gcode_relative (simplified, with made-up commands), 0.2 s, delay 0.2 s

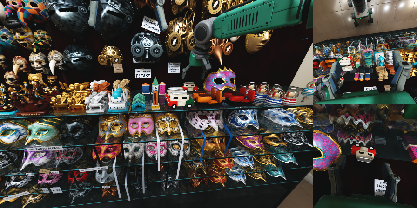R 668 -306 1224, 49 -11 -87, 23 97 0, 88. L 402 -10 1374, 0 0 -100, 0 100 0, 116. Base. Camera 135 -18 1324, 90 -15 -41, -17 -99 0

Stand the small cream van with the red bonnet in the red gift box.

T1 G91 G1 X3.6 Y-0.4 Z-4.1
